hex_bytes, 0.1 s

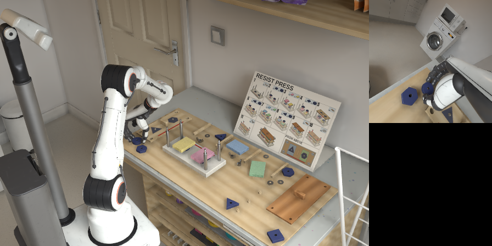R -279 1155 1604, 0 100 0, -91 0 41, 39, tips 22 38 176, 34 98 178, 9 97 177, -14 57 86, -30 57 77. Base. Camera 1185, -3 56 83, 100 5 0

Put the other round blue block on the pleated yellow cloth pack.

7FC8067EA800800800D2E8008008008008008008008008007FB8027F2800800800800800800
